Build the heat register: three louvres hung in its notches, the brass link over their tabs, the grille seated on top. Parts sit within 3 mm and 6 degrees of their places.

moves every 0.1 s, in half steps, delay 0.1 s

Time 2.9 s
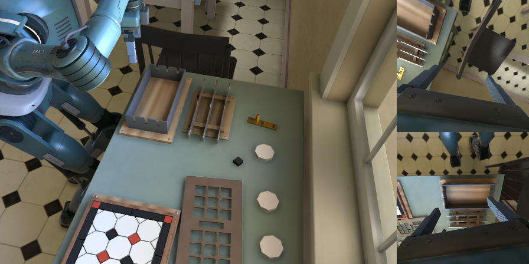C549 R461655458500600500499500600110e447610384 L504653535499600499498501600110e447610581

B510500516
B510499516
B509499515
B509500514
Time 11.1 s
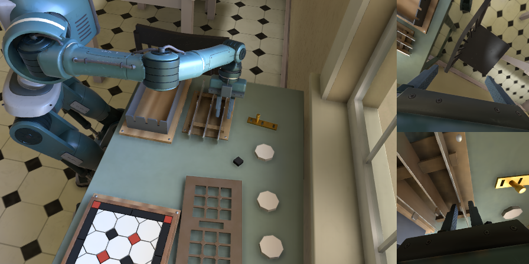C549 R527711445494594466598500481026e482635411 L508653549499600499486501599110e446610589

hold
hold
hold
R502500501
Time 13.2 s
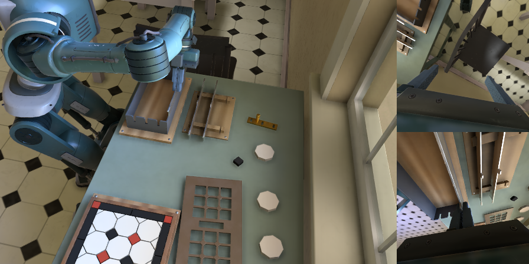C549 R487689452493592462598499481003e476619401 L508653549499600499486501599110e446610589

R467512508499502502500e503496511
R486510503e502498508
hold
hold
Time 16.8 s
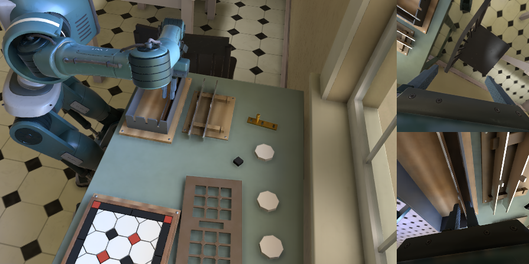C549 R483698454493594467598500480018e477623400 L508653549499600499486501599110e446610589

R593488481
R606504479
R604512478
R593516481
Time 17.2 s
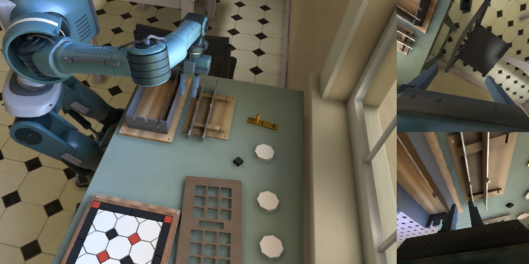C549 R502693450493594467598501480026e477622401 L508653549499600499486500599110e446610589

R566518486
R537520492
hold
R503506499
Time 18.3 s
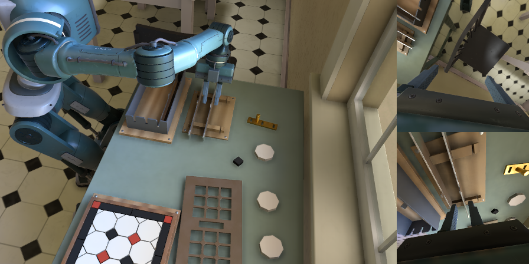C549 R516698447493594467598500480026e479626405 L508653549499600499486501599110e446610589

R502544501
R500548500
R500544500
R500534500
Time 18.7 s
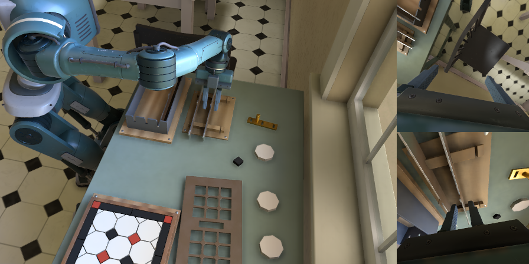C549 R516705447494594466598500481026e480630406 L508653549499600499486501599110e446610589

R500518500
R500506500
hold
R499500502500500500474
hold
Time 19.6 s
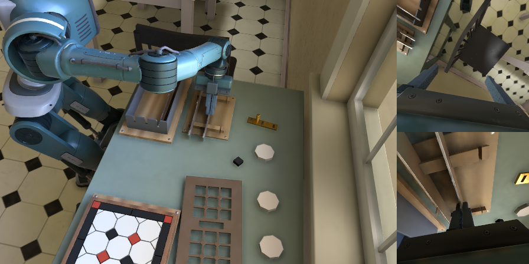C549 R516710447494594466598500481003e481633406 L508653549499600499486501599110e446610589

hold
hold
R500490500
R500474500e499480502
R502448501
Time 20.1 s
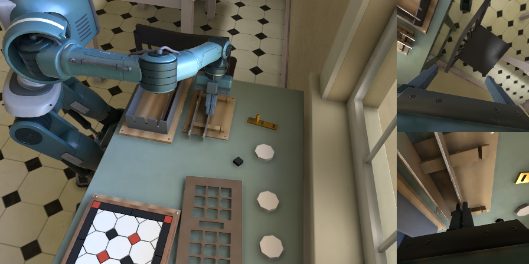C549 R516709447493594466598500481003e481633406 L508653549499600499486500599110e446610589

R499426502
R489416503
R474422505
R447442511499500502500
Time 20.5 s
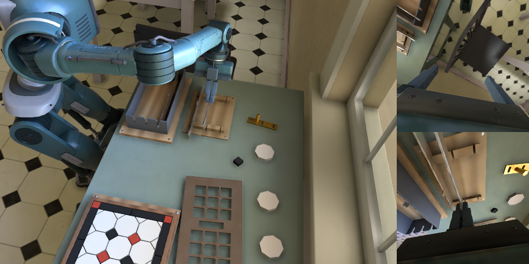C549 R515694448494594466598499481003e479625405 L508653549499600499486501599110e446610589

R423466517497500501500
R407484519497500501500
R403494519496502502500
R400500520496502502500e496486502
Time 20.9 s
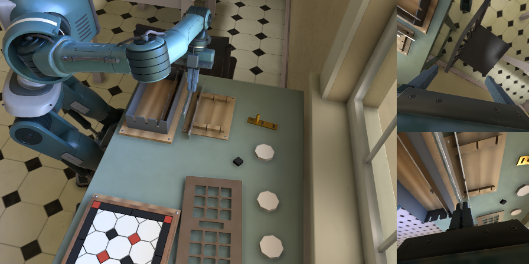C549 R499688451494593465598499481003e477620401 L508653549499600499486501599110e446610589

R400502520e498484508
R407504519497500501500
R420506517
R443510513499502502500
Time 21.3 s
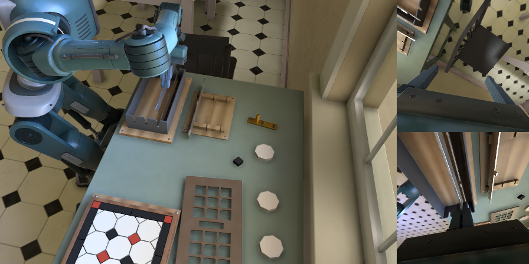C549 R479688455494592463598499481003e476617402 L508653549499600499486500599110e446610589

R468512507499502502500
R486508503
hold
hold
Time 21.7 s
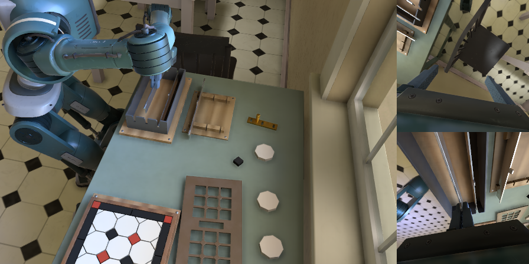C549 R472690456493592462598500480003e477618405 L508653549499600499486500599110e446610589

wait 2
R502508501
R501518503
R499528502
R500532500
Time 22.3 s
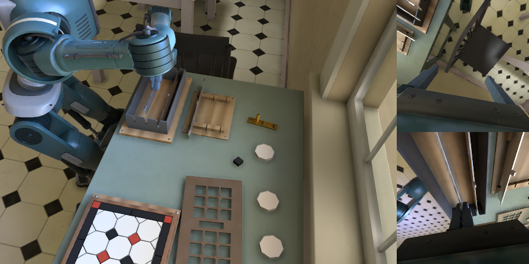C549 R472693457493592462598500480003e478619405 L508653549499600499486500599110e446610589

R500530500
R501524503
R501516505502498501500
R502510508503498499500
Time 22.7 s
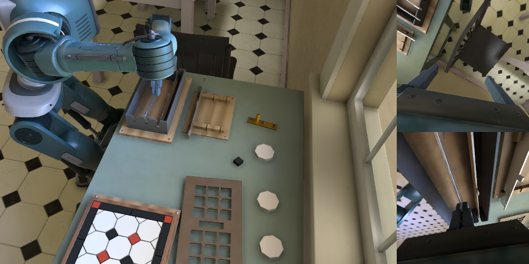C549 R472699457492592462598500480003e479622406 L508653549499600499486501599110e446610589

R501512505505500499500
R499518502508500498500
R500522500508500498500
R498524499505500499500
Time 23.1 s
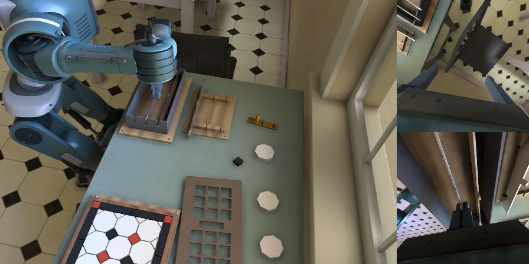C549 R473703457493594466598500480003e479624405 L508653549499600499486500599110e446610589

R501520498
R501516498
hold
hold
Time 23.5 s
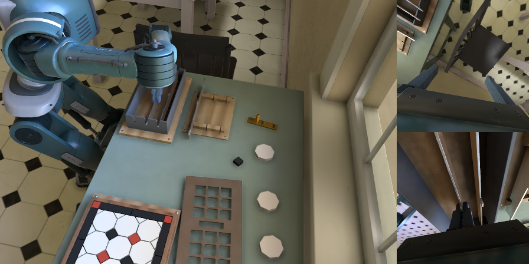C549 R473707457494594467598500480003e479627404 L508653549499600499486501599110e446610589

hold
R500500500500500500511
hold
hold
hold
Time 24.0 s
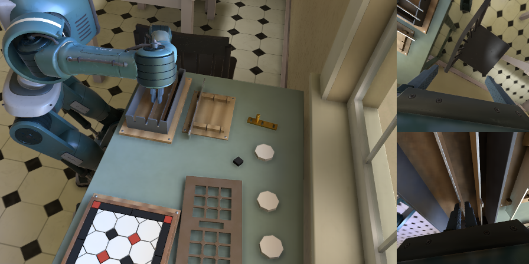C549 R473707457494594467598500480014e480627405 L508653549499600499486501599110e446610589

hold
hold
R500488500
R500472500
R505448499e490466489
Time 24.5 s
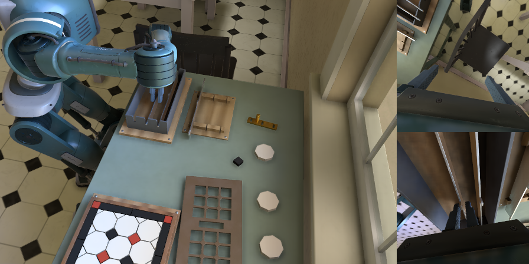C549 R473705457494594467598500480014e479627404 L508653549499600499486501599110e446610589

R513436498500500500512e487460487
R540444491e487472483
R568464484e490486485
R591486480
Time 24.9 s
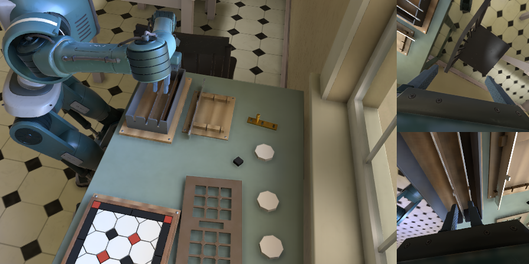C549 R479694456494594467598499480026e477620402 L508653549499600499486501599110e446610589

R599504478
R599514478
R589516479
R562518486
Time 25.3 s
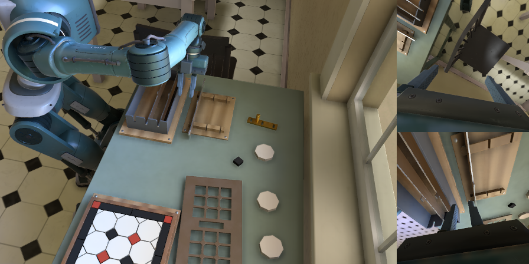C549 R499694451493594467598500480026e477622401 L508653549499600499486500599110e446610589

R535518493
R515512498
hold
hold
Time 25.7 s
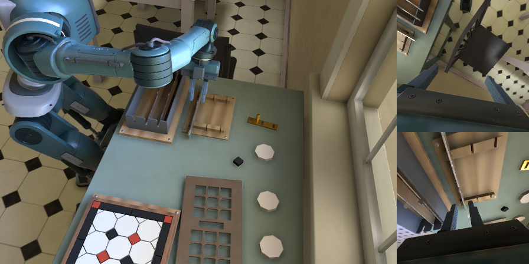C549 R506697449493594467598500480026e478625402 L508653549499600499486501599110e446610589

hold
hold
R499514502
R499528502
R499544502
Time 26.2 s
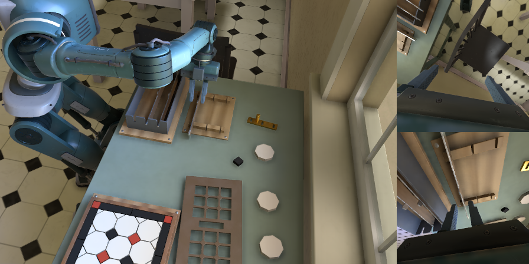C549 R506699450494594467598500480026e478625402 L508653549499600499486501599110e446610589

R501550503
R500546500
R500536500e506512510
R500520500
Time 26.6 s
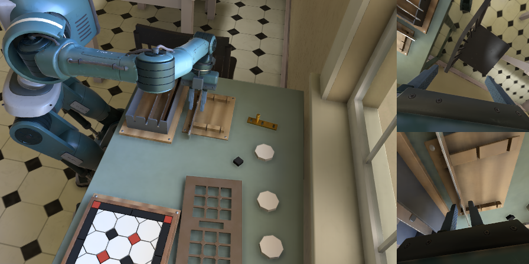C549 R506709450493594466598500480026e480630403 L508653549499600499486501599110e446610589

hold
R500500500
R500500500500500500474
hold
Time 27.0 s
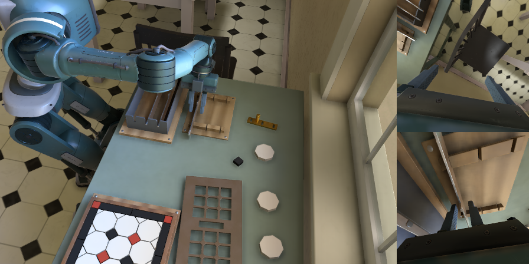C549 R506710450494594467598500480026e480630404 L508653549499600499486500599110e446610589

hold
hold
hold
hold
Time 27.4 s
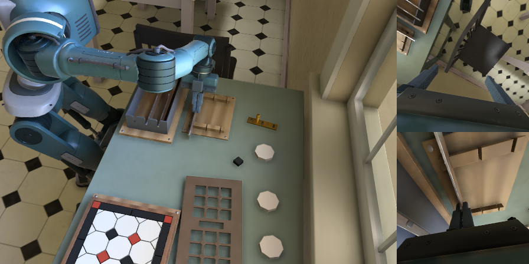C549 R505710450494594467598500480003e480630404 L508653549499600499486501599110e446610589

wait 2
R500488500
R500474500
R500448500
R499428502
R491418504
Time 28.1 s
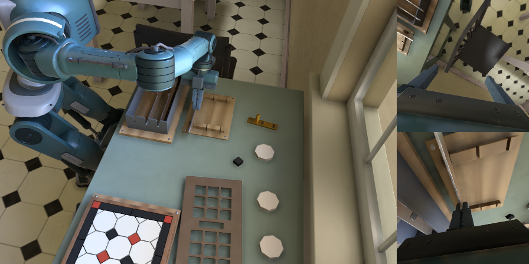C549 R505705450494594466598500480003e479628403 L508653549499600499486501599110e446610589

R476422505
R450440510499500502500
R426462514496500502500
R412482520e495480501
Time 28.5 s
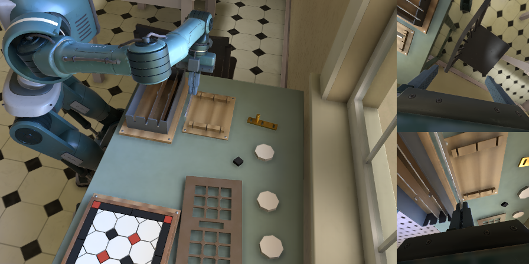C549 R500690451493594466598500480003e477620401 L508653549499600499486501599110e446610589

R404494520497500501500e497484505
R400500520496500502500e501490510
R403502519496500502500e504490521
R412504520e505490526
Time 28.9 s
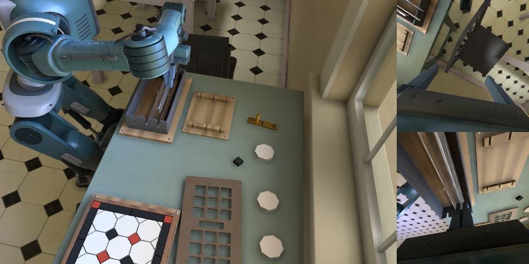C549 R480687455493593464598500480003e476617402 L508653549499600499486500599110e446610589

R423506517497502501500
R444510511
R471512506
R489508503
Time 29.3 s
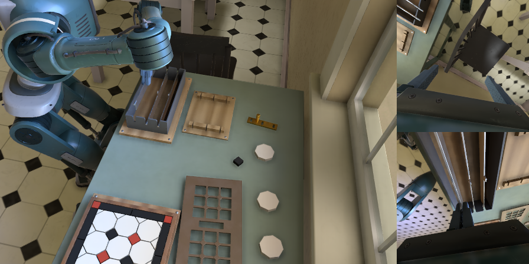C549 R464689458493592462598500480003e477616407 L508653549499600499486501599110e446610589

hold
hold
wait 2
R500508500
R500520500501498498500
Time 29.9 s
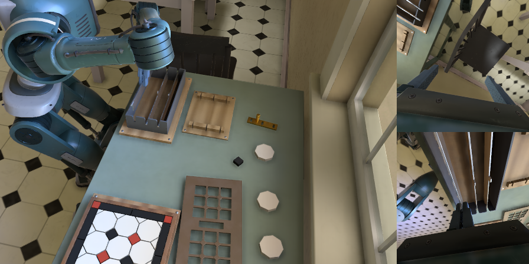C549 R463690458492592462598500480003e478616408 L508653549499600499486500599110e446610589

R500528500
R502532501
R502530501
R501524503
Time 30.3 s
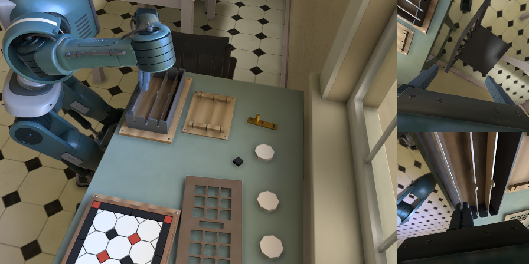C549 R463696458493592463598499481003e479620409 L508653549499600499486501599110e446610589

R501514505
R500510507503500499500
R500512504505502499500
R500518500508500498500
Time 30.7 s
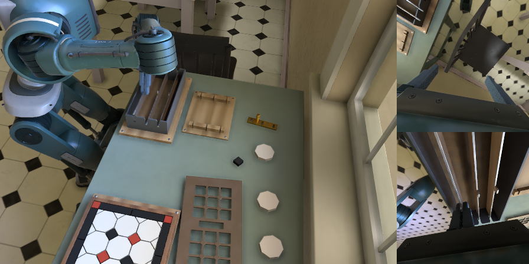C549 R463700459493593463598499481003e480622410 L508653549499600499486501599110e446610589

R501522498
R499524497504500500500
R499520497
R499514497
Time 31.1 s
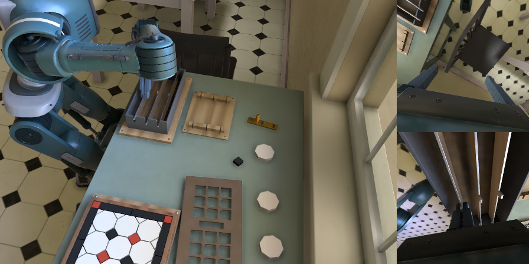C549 R463705459494594467598500480003e480625408 L508653549499600499486501599110e446610589

R498508499
hold
hold
hold
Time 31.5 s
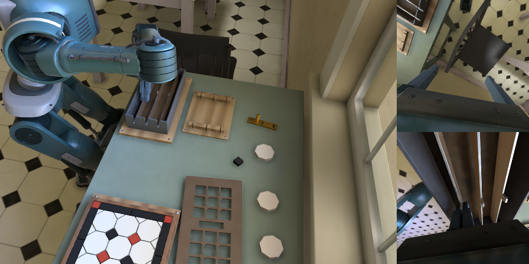C549 R463707459494594467598500480003e480626408 L508653549499600499486501599110e446610589

R502500501501500498511
hold
R500500500500500500500
hold
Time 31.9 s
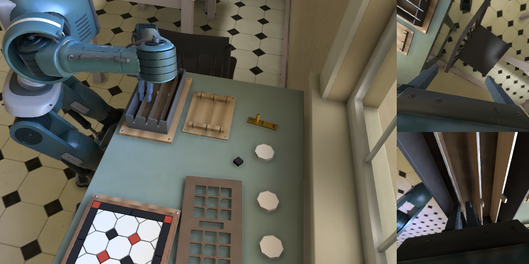C549 R463707459494594468598499480014e480626408 L508653549499600499486501599110e446610589

hold
hold
R500488500
R500472500
R503450499e490466489
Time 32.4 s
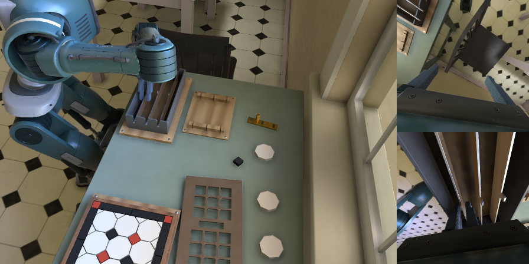C549 R463705459494594468598499480014e480626408 L508653549499600499486501599110e446610589

R511438497500498500526e486458485
R538442495500492500500
R566456490502486501500
R588476485502482501500
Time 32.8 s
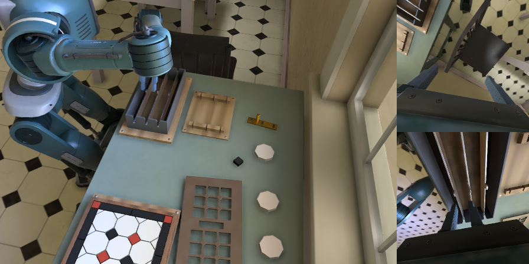C549 R469694458495594468599499484030e478619405 L508653549500600499486501599110e446610589

R601492483503480499500
R605498483503478499500
R607500484503478499500e499504495
R608500483503478499500
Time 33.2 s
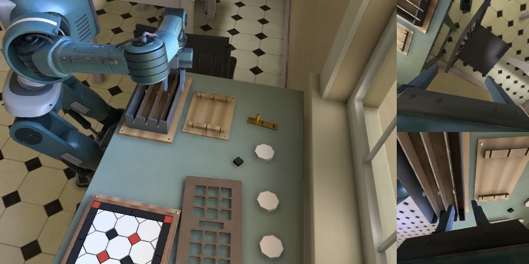C549 R490691454500595469600500499040e476620400 L508653549499600499486501599110e446610589

R607500484503478499500
R605500483503478499500
R607500484503478499500
R607500484503478499500
